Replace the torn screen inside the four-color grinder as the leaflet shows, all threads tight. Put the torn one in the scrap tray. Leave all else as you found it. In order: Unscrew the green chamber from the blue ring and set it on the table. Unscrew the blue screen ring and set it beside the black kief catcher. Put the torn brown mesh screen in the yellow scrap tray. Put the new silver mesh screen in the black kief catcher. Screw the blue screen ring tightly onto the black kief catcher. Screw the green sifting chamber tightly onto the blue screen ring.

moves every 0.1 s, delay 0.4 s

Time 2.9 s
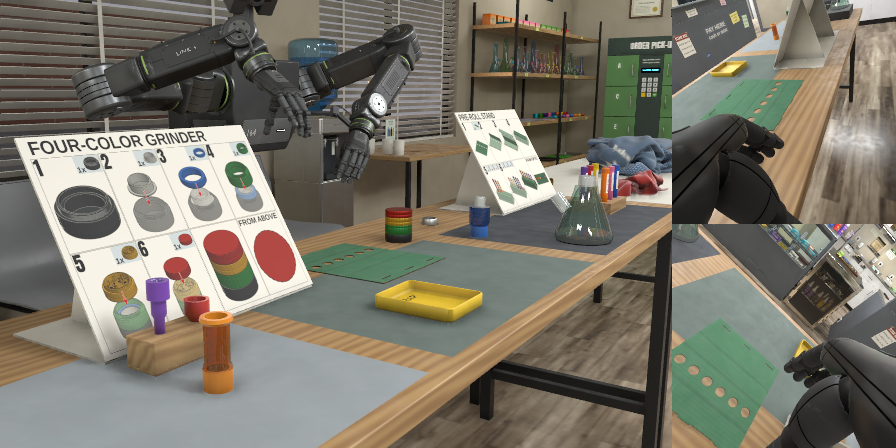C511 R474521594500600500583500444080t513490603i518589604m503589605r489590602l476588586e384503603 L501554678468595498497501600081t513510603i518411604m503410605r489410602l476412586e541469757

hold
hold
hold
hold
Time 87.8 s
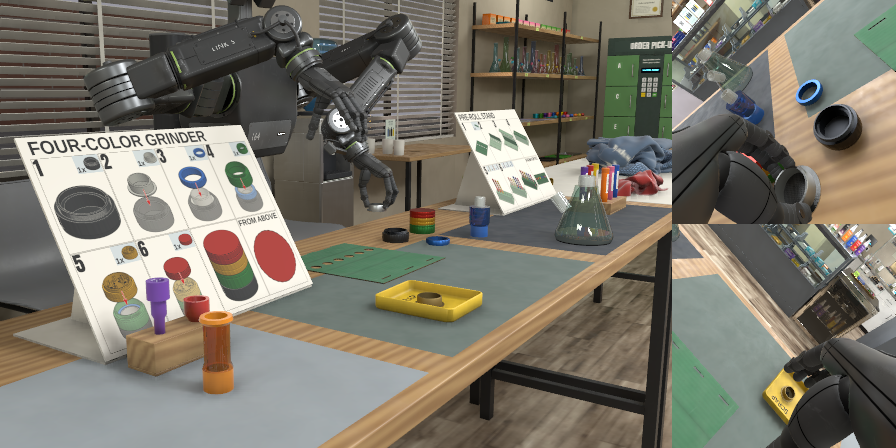C511 R498522559500600500591500458080t513490603i518589604m503589605r489590602l476588586e408503554 L519568651500600501406500534031t512483604i518440606m503440606r490447602l477445592e535474700

B501500499
B509502489
B522505473
B533507458
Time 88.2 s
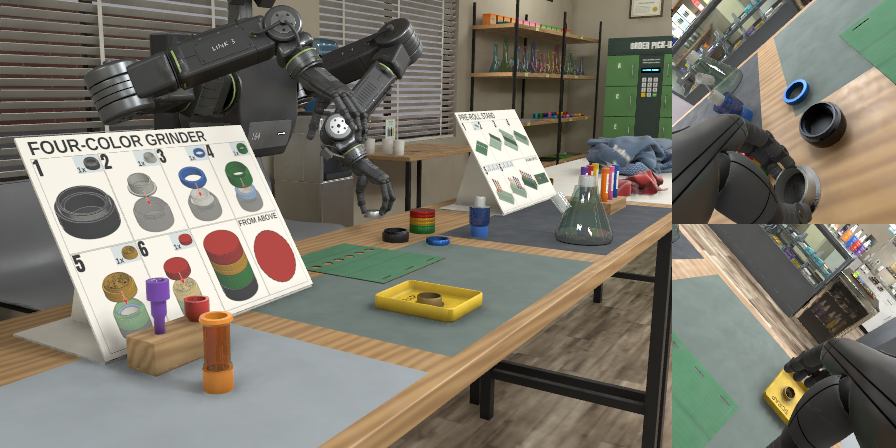C511 R498522559500600500591500458080t513490603i518589604m503589605r489590602l476588586e407503554 L519569651500600500407500536031t512483604i518440606m503440606r490447602l477445592e535474699

B538508452
B534507457
B523505471
hold
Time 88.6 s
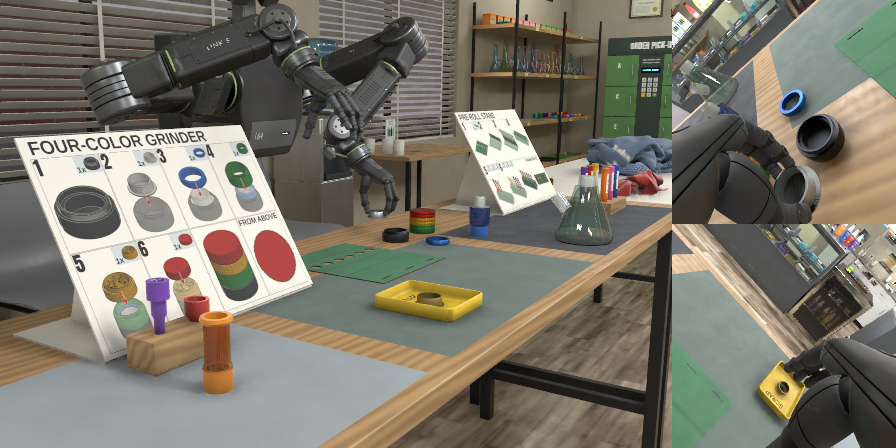C511 R497521554500600500588500452080t513490603i518589604m503589605r489590602l476588586e407503554 L524569643500600500410500543031t512483604i518440606m503440606r490447602l477445592e544474690

hold
hold
hold
hold
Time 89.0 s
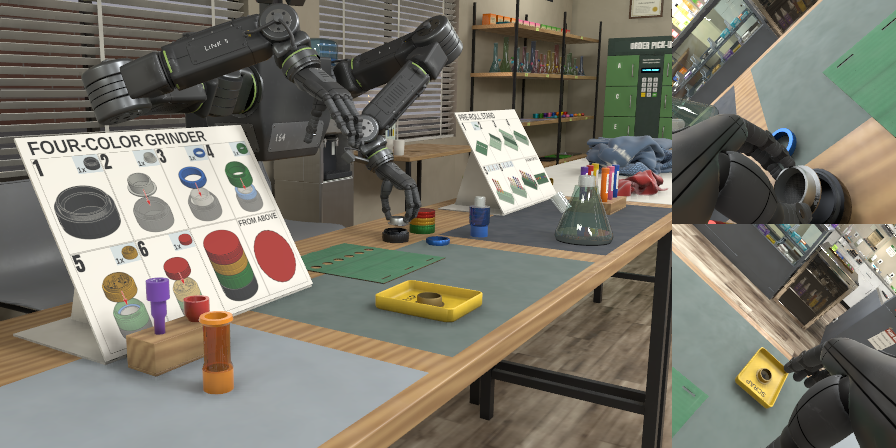C511 R496522545500600500583500444080t513490603i518589604m503589605r489590602l476588586e404503555 L531570632500600500414499551031t512483604i518440606m503440606r490447602l477445592e555474677

hold
hold
hold
L498504501
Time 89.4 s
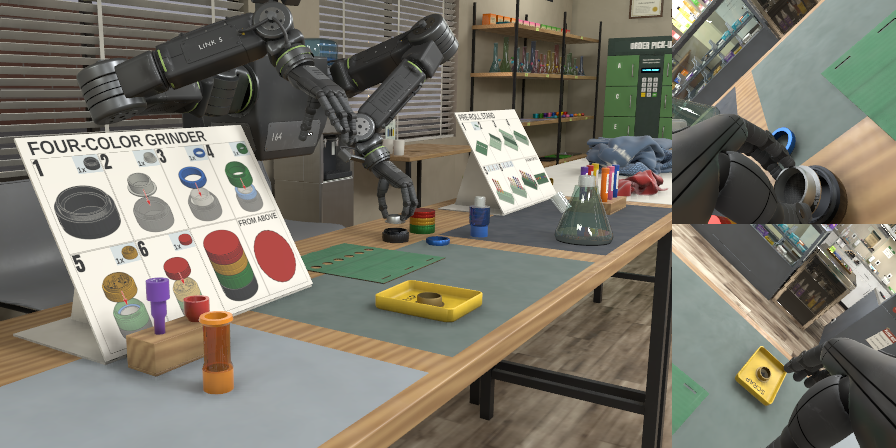C511 R496522545500600500583500445080t513490603i518589604m503589605r489590602l476588586e405503554 L530569633500600500414500551031t512483604i518440606m503440606r490447602l477445592e554474678

L498508501
L499510501
L499508501
L499505501
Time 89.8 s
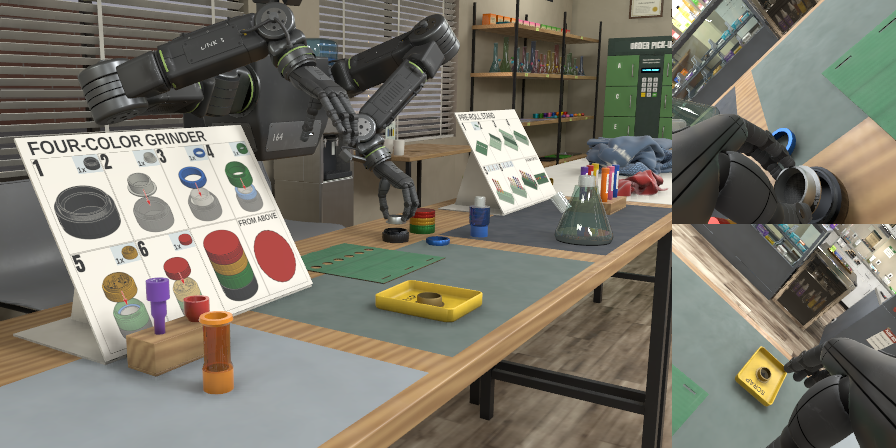C511 R495521545500600500583500445080t513490603i518589604m503589605r489590602l476588586e405503554 L530570633500600500414500550031t512483604i518440606m503440606r490447602l477445592e554475677

L499504501
L500504501
L500504501
L500504501
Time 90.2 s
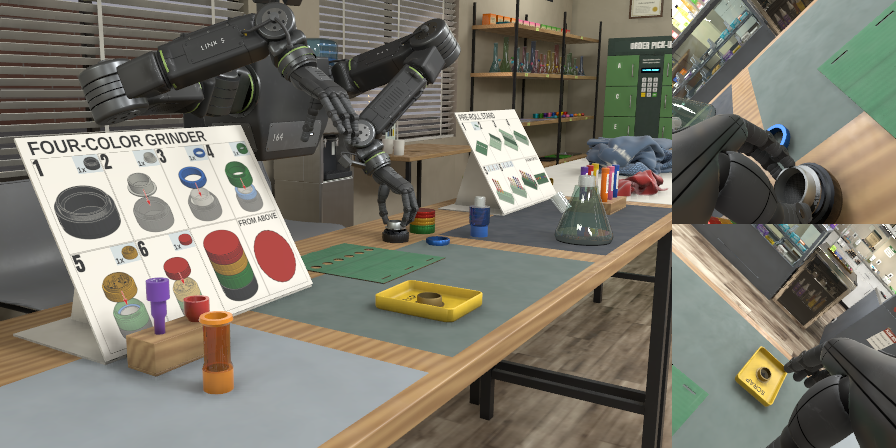C511 R496522545500600500583500445080t513490603i518589604m503589605r489590602l476588586e405503554 L530573633500600500414500551031t512483604i518440606m503440606r490447602l477445592e554477676

hold
Lt502489498i499507498
Lt502491498m500505498
Li499506499m500505499
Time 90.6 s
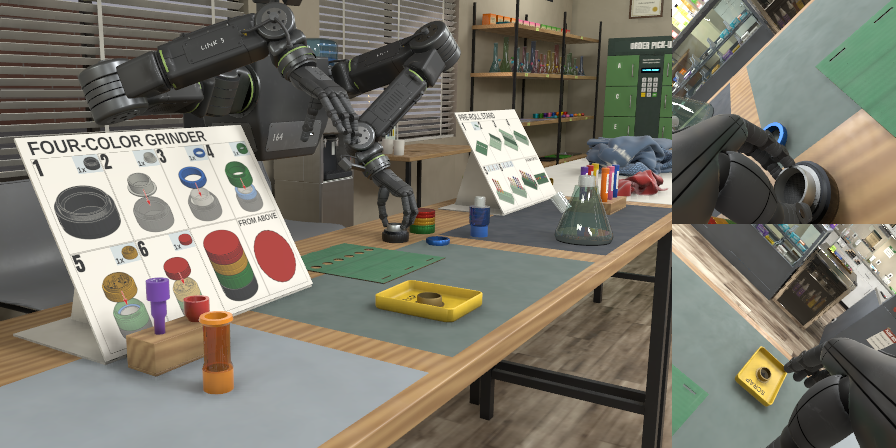C511 R496522545500600500583500445080t513490603i518589604m503589605r489590602l476588586e405503554 L530574632500600500414500550031t512483604i518440606m503440606r490447602l477445592e555479675

Lt500490498
Lm501504499
hold
Lt500495499i500503499m500502499
